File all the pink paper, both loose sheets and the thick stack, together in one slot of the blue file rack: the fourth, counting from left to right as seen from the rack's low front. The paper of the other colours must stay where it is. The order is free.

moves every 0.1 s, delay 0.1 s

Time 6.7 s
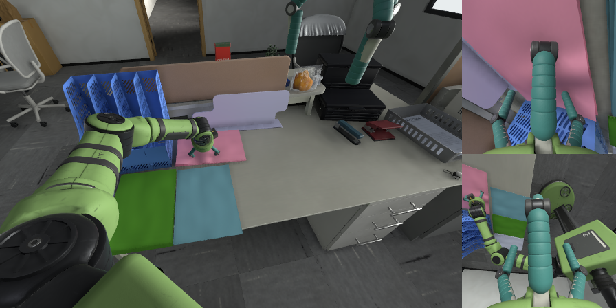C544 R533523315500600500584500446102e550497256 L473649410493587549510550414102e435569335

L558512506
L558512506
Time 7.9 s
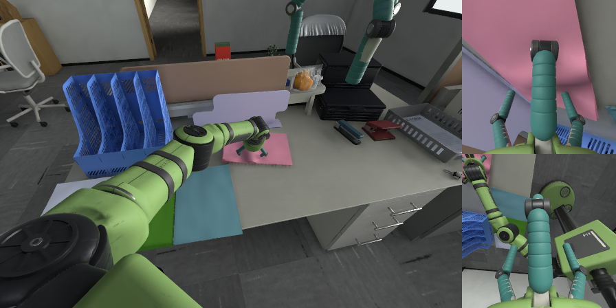C544 R533523315500600500584500446102e550497256 L524649410503587549488549414102e479577334

L528514474499523496500
L524514471499523497500
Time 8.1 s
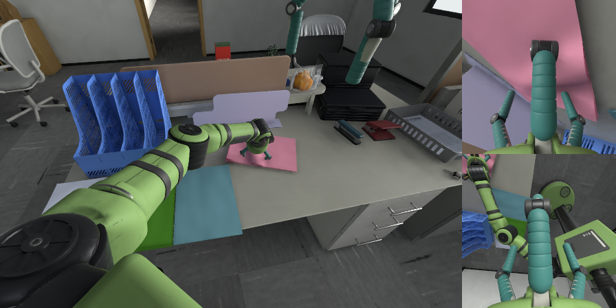C544 R533523315500600500584500446102e550497255 L529649406510587549477550416102e476577334

L522515469498523497500
L519515467499523497500
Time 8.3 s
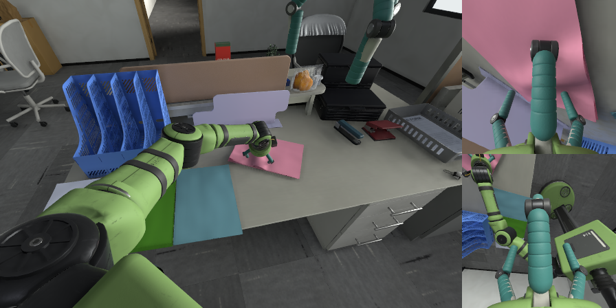C544 R533523315500600500584500446102e550497255 L532649403516587547468550419102e472576335

L516515465498523497500
L511515461498523498500
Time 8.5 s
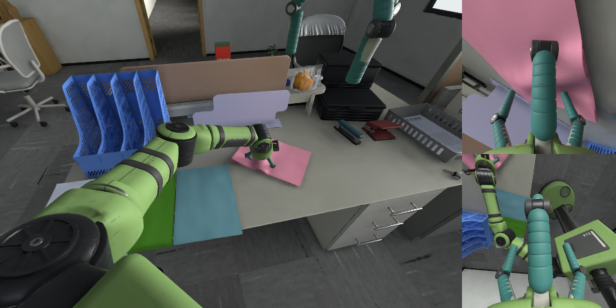C544 R533523315500600500584500446102e550497255 L535649398522586545458550424102e469576336

L505515459498523499500
L498515456498523499500
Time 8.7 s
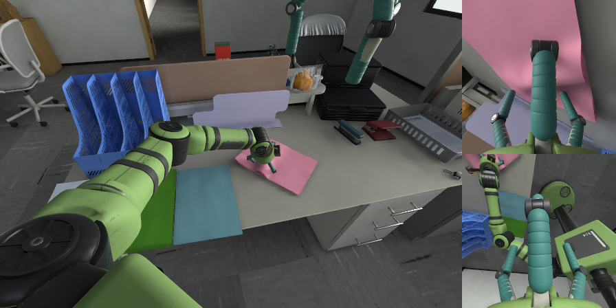C544 R533523315500600500584500446102e550497255 L538649393529586542448551431101e465576336

L493515455498523499500
L489514454498523500500
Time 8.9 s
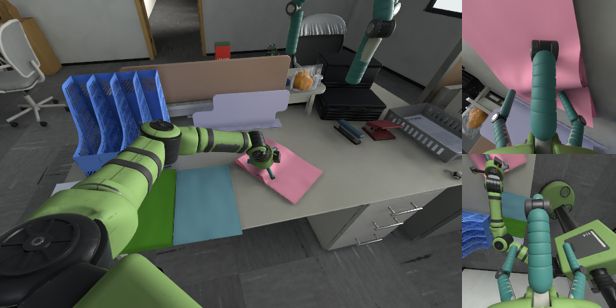C545 R533523315500600500584500446102e550497255 L538650384536586536438551441100e459576336

L488514454498523500500
L487514453497523501500
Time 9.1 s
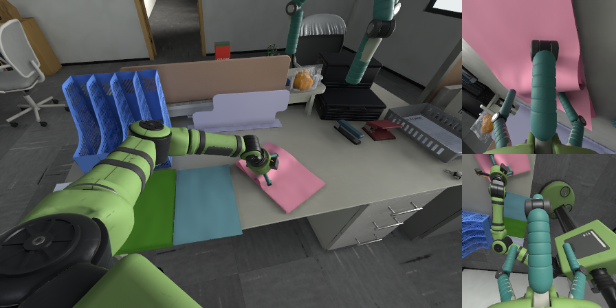C545 R533523315500600500584500446102e550497255 L536650376541586531430551450099e454575336

L487515453497523501500
L487515452497523501500
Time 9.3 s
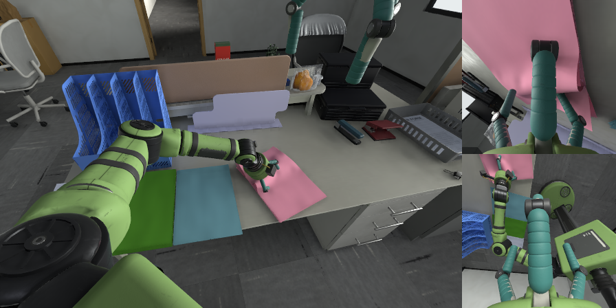C545 R533523315500600500584500446102e550497255 L535650371544586527426551457099e449575336

L487515454498522501500
L489515461498518501500
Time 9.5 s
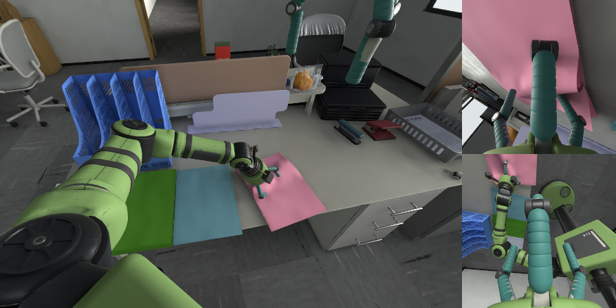C545 R533523315500600500584500446102e550497255 L534651364547586520420551468098e445574335

L491514472498513501500
L494514483
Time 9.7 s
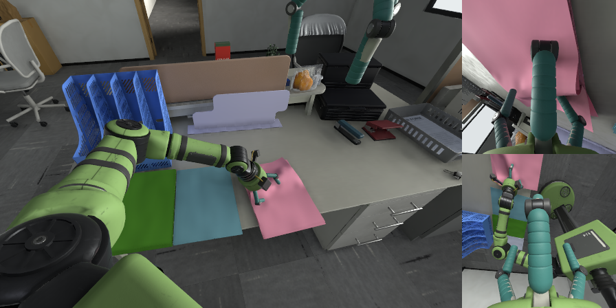C545 R533523315500600500584500446102e550497255 L532651357549586515417551478097e442574335

hold
hold
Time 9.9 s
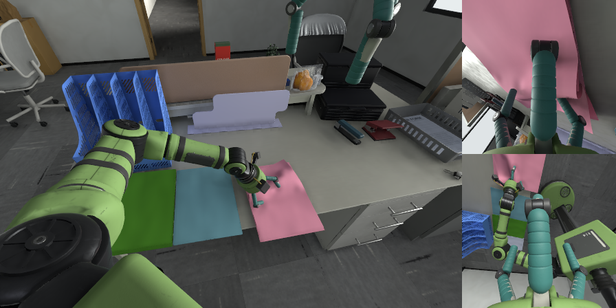C545 R533523315500600500584500446102e550497255 L531651354549586512416551482096e441574335

hold
L496512495
hold
L498510497
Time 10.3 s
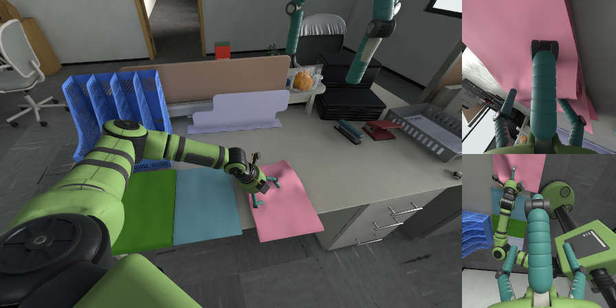C545 R533523315500600500584500446102e550497255 L531651354549586512416551483096e440574335

L500508498
L500504501
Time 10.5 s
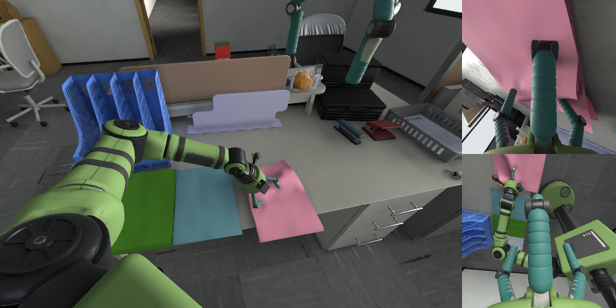C545 R533523315500600500584500446102e550497255 L531651354549586512416551482096e440574334

L500501504
L500498508
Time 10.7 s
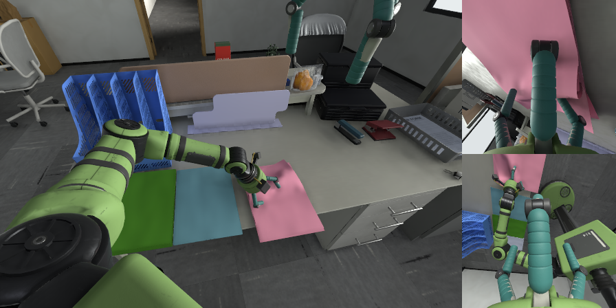C545 R533523315500600500584500446102e550497255 L531651354549587511415550482096e441574335

L499496511
L499497509
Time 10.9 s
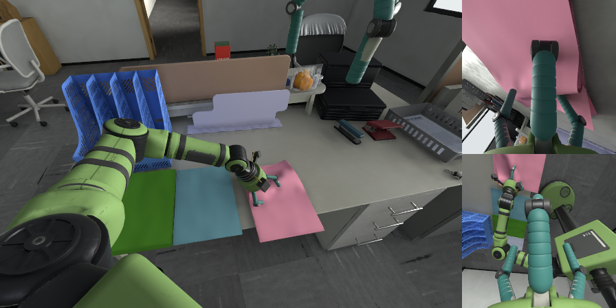C545 R533523315500600500584500446102e550497255 L531650355549587511415550482098e441573335

hold
hold
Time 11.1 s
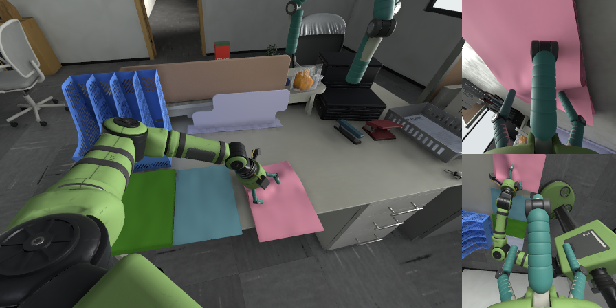C545 R533523315500600500584500446102e550497255 L531650356549587510415550482100e441573335

hold
hold
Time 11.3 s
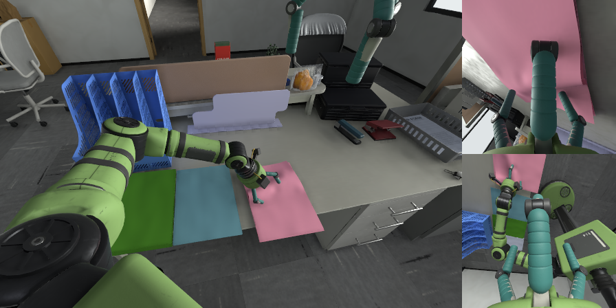C545 R533523315500600500584500446102e550497255 L531649356549587510415550482101e441572335

L499502500
L499501500
L499497501
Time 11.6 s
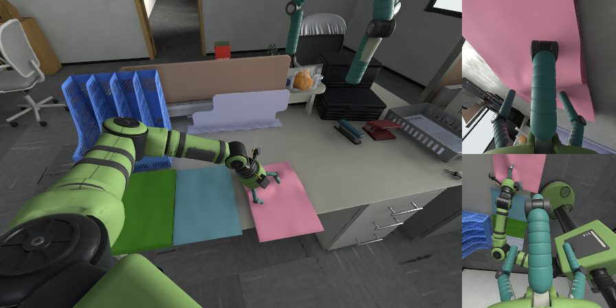C545 R533523315500600500584500446102e550497255 L531649357549587511415550482101e441573335

L499492502
L499479502
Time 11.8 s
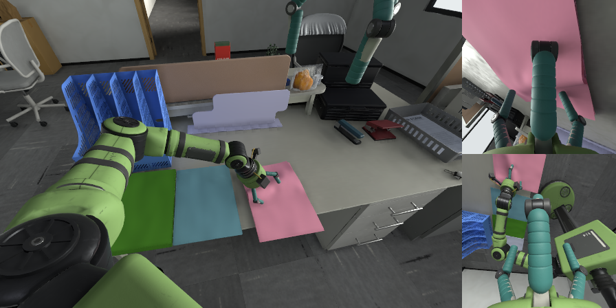C545 R533524315500600500584500446102e550497255 L531649357549587510415550482101e441572335

L501466499500500499500
L505455490502497496500
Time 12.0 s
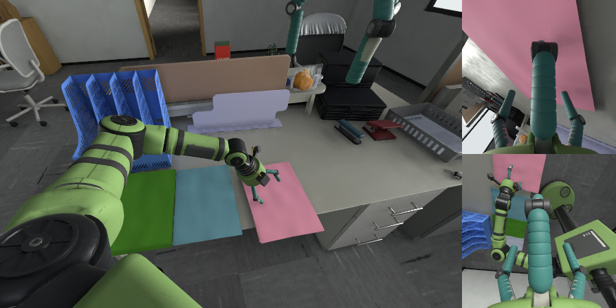C545 R533524315500600500584500446102e550497254 L531645357549587510415550482102e440571334

L509453479504493492497
L515464465506490489500
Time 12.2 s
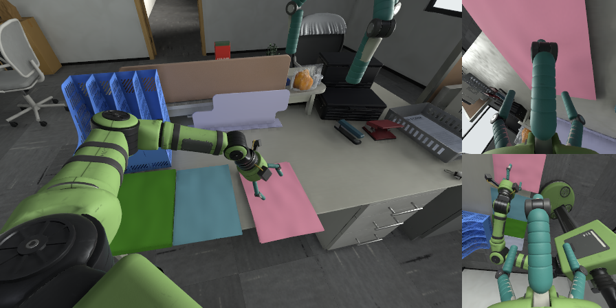C545 R533524315500600500584500446102e550497254 L532637355551585512417552481102e438568335

L520478455507488487494
L523494446507488486500
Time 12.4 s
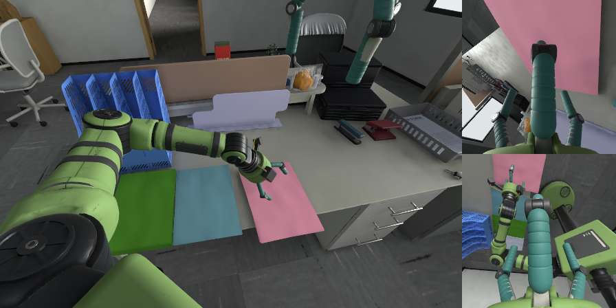C545 R533523315500600500584500446102e550497255 L534630349555581519422558478097e435567334

L526501441508487485496
L526504440508487485500
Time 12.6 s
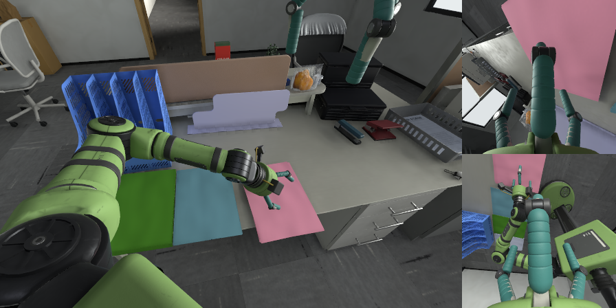C545 R533523315500600500584500446102e550497255 L537630342559577525427564476095e436571333

L527505438508487485496e538555488
L526504439508487484500e545558481
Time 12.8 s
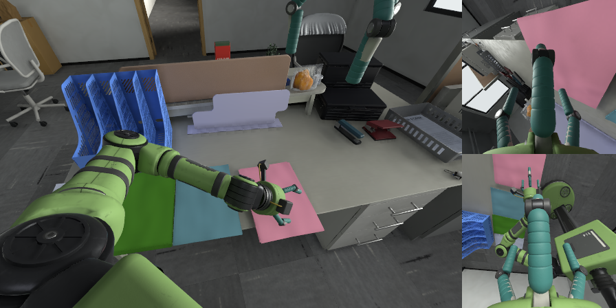C545 R533523315500600500584500446102e550497254 L543631328564568535437573473088e440579332

L526505439508487484497
L524506444509486484500
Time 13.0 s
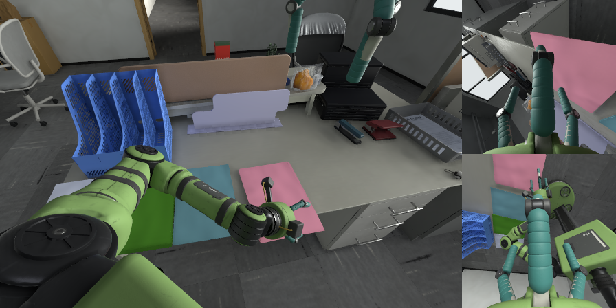C545 R533523315500600500584500446102e550497255 L546631320566563542444578472086e447589329

L521510450509486485500
L514517464509486485500
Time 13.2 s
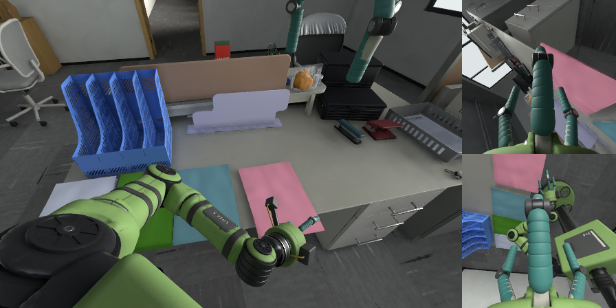C545 R533523315500600500584500446102e550497255 L551632310568554550454584472083e456600324

L508524478509486485500
L503531492509486484500e511527466
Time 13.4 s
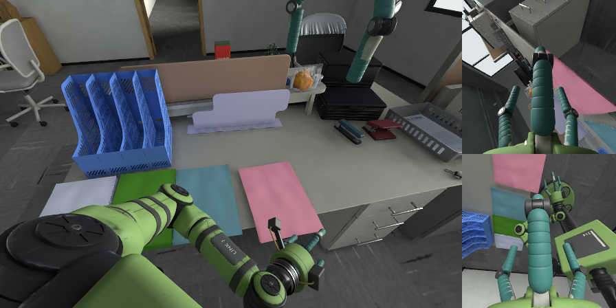C545 R533523315500600500584500446102e549497255 L554635302567543561467590473083e463609316

L501534499509486484500
L499536502509486484500
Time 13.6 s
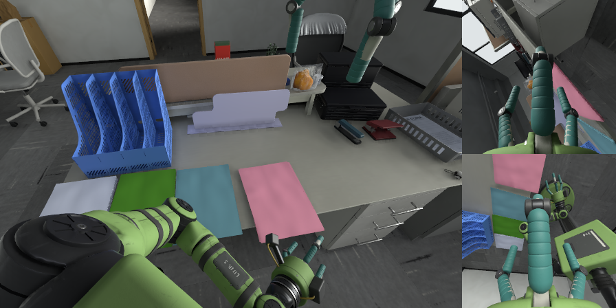C545 R533523315500600500584500446102e550497255 L555641300565533569478594476083e465614309

L499535502509487484500
L498530501507489487500
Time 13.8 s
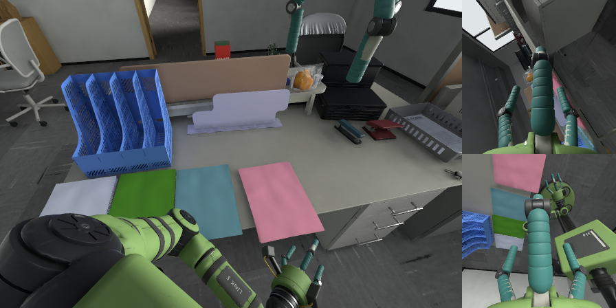C545 R533523315500600500584500446102e550497255 L555646301562525574487597479083e467618303

L499523501506492490500
L499513501503495495500
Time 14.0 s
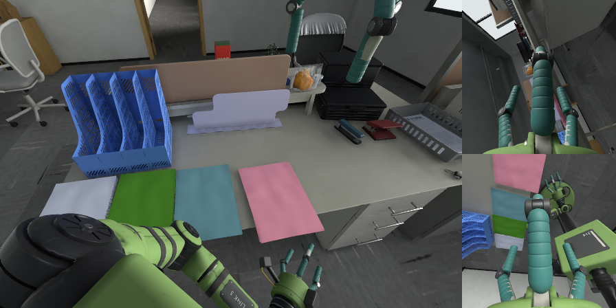C545 R533523315500600500584500446102e550497255 L555652301559515580497599483083e469621297

hold
hold
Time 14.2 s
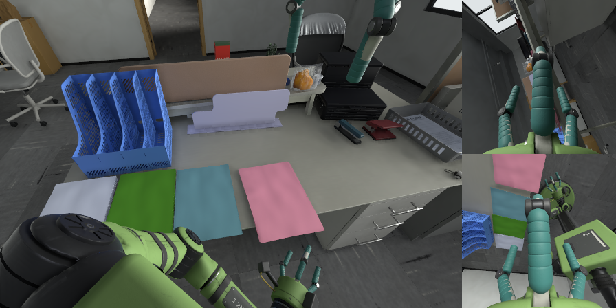C545 R533523315500600500584500446102e550497255 L554655301556510582503599486083e471623293

hold
L497500515
